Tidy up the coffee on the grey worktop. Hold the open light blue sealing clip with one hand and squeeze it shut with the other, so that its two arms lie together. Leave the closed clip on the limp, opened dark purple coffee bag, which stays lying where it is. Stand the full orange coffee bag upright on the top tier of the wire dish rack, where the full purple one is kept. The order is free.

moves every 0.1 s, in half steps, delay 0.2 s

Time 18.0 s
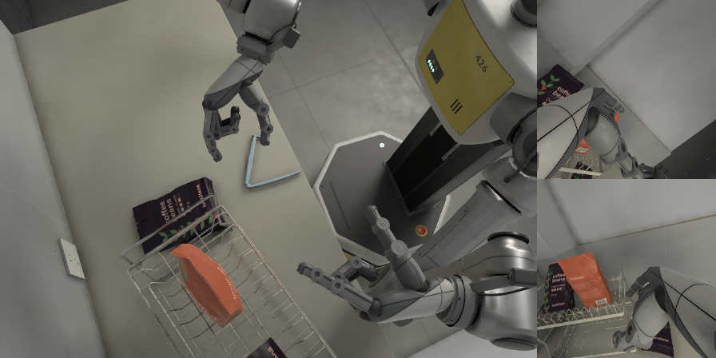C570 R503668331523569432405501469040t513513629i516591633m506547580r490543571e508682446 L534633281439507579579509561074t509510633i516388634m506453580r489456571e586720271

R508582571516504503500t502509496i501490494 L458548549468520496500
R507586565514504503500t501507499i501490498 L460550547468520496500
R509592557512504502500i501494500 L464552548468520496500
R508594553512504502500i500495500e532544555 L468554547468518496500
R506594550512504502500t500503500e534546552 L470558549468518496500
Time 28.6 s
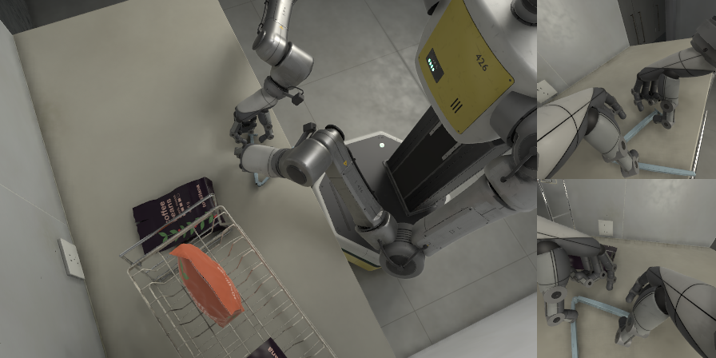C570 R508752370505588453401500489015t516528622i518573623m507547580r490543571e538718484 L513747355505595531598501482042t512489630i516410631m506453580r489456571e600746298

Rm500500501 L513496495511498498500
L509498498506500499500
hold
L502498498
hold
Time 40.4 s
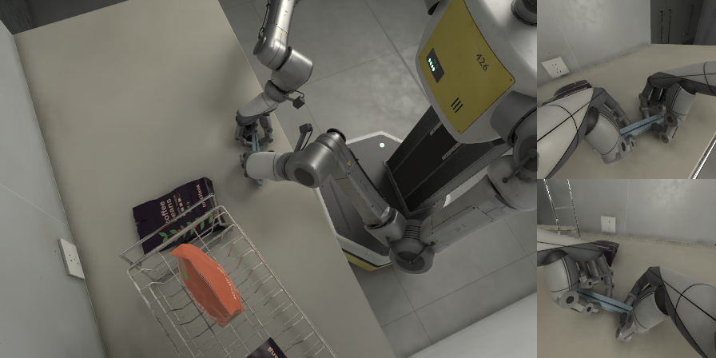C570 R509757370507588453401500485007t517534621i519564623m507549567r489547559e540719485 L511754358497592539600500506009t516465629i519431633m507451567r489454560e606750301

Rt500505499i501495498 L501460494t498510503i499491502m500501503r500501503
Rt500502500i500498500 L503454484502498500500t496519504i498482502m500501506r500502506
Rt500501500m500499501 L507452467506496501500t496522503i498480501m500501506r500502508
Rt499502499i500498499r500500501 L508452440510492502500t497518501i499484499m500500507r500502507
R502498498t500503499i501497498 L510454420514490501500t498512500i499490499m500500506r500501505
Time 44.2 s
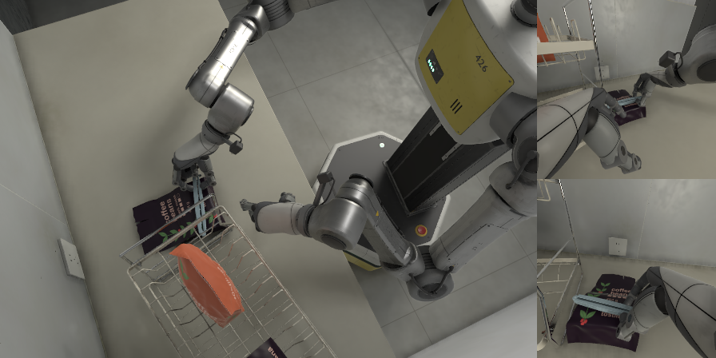C570 R474743334507588454401500485006t517534622i519563624m507549568r489547560e519710446 L515727324486582556597500523052t511496634i516403636m507453580r489457571e611746285

Rt500504499m500499501r500499501
R502502500t500504499m500499502r500499502
Rt500504499
hold
hold
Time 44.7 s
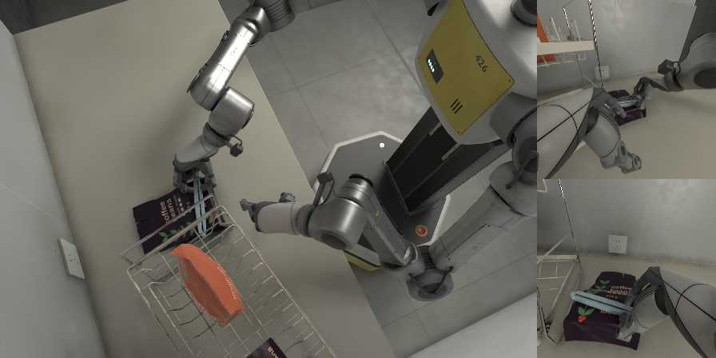C570 R474745334507588453401500485006t517534622i519564624m507548569r489546562e520711446 L515727323486582556597500523052t511496634i516403636m507453580r489457571e611746285

hold
R502496502
hold
hold
hold
hold
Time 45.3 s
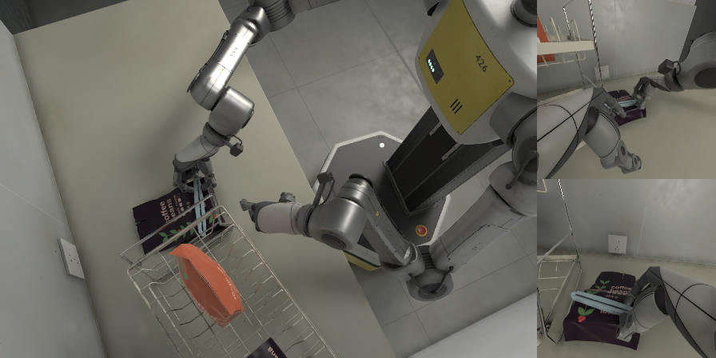C570 R474745334507588453401500485006t517534622i519564624m507548570r489546562e519711446 L515727323486582556597500523052t511496634i516403636m507453580r489457571e611746285

Rt500504499i501497499m500500501
Rt500502500i500498500
Rt500499500i499500500m500500499
Ri500500499m500500499
Ri500501499
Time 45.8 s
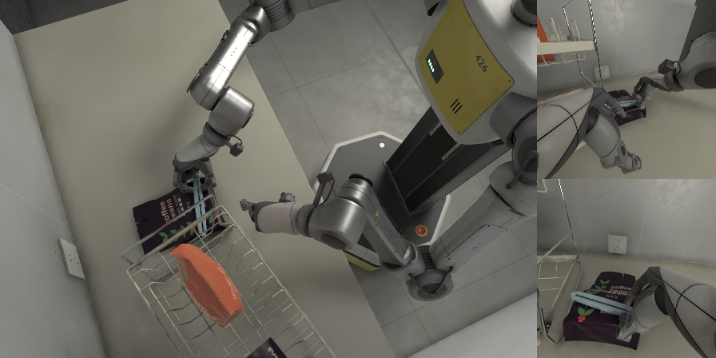C570 R474745334507588453401500485006t517534622i519564624m507548570r489546562e519711446 L515727323486582556597500523052t511496634i516403636m507453580r489457571e611746285

Rt500499500
Rt500498500i500502500
Rt499494500i499506500m500500502r500499501
Rt499491500i499511500m500499506r500498505
Rt499493500m500499508r500499506
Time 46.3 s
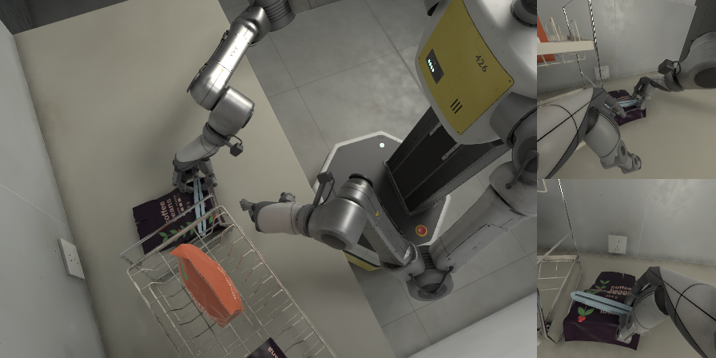C570 R474745334507588453401500485010t517531622i519566623m507548569r489546562e519711446 L515727323486582556597500523052t511496634i516403636m507453580r489457571e611746285

Rt499497500i499505500m500500507r500499506
Rt500501500m500500505r500500504
Rt500501500
R502486502r500500502
R502468502t500499500i500501500
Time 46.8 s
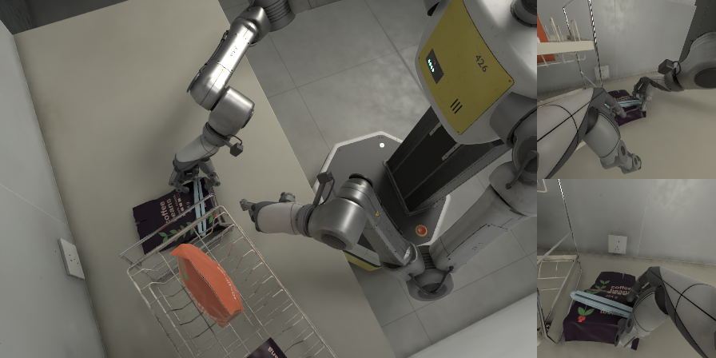C570 R474745334507588453401500485021t515524622i517576623m507547579r489544570e519711446 L515727323486582556597500523052t511496634i516403636m507453580r489457571e611746285

R509456506500502500500t499496500i499504500
R518452512498504500500t499493502i499508502
R534452525496506499500t498490505i499510505
R551452541494510499500t498489508i500510508e509504538
R561452551492512498500t497490508i500510508e513510546
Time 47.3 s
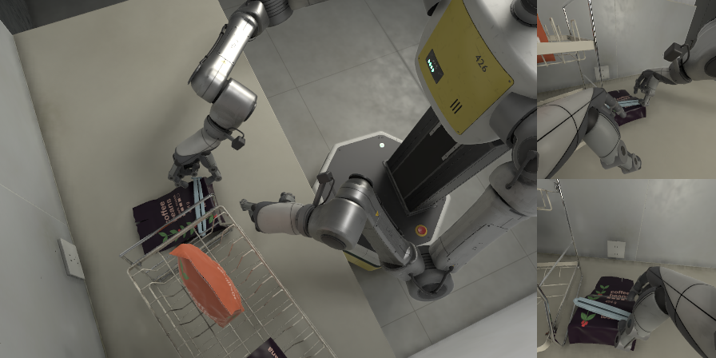C570 R477735336506588452401499487028t515520623i516582625m507547580r489544571e518707450 L515727323486582556597500523052t511496634i516403636m507453580r489457571e611746285

R565450554490512498500t498491506e513506547
R563454550490512498500t499496503e511502539
R558460546492512498500t500500501i500500501e509502535
R544468535494508499500t500501500e507500524
R530476522496504499500t500501500
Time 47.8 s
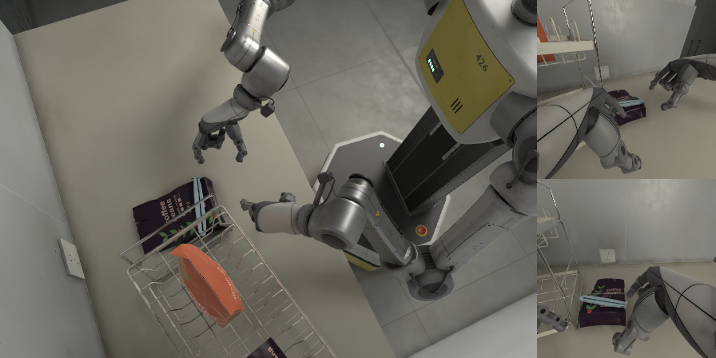C570 R492723349500583444400499499048t511507633i516594634m507547580r489544571e521708462 L515727324486582556597500523052t511496634i516403636m507453580r489457571e611746285

R518486512 L502498500
hold
R504498501
R502498500500502500500
hold
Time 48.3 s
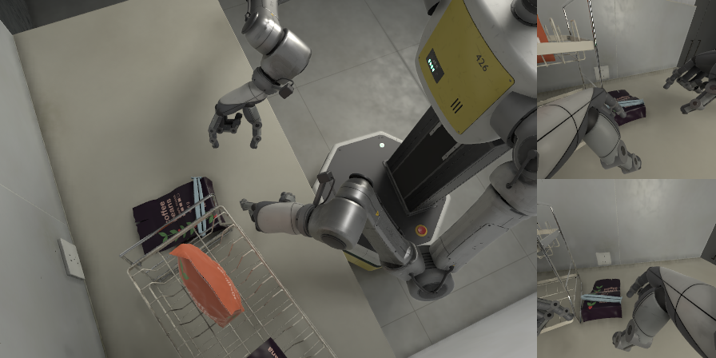C570 R498719353499582442400500502046t512508633i516594635m507547580r489544571e522708464 L515727324486582556597500523052t511496634i516403636m507453580r489457571e611745285

R502498500500500500500
hold
hold
hold
hold
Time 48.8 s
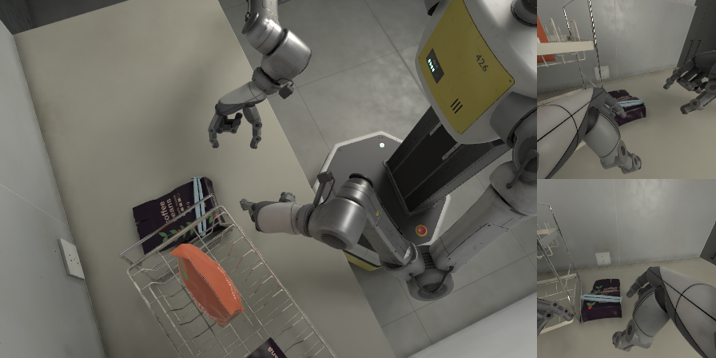C570 R498719353499582442400500502046t512508633i516594635m507547580r489544571e522708464 L515727324486582556597500523052t511496634i516403636m507453580r489457571e611745285

hold
hold
hold
hold
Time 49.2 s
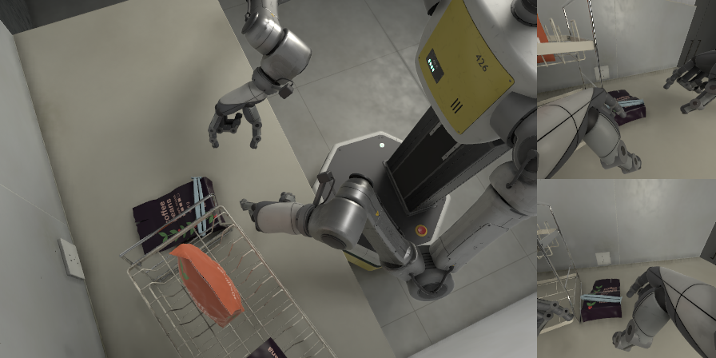C570 R498719353499582442400500502046t512508633i516594635m507547580r489544571e522708464 L515727324486582556597500523052t511496634i516403636m507453580r489457571e611745285

hold
hold
hold
hold
hold
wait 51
done
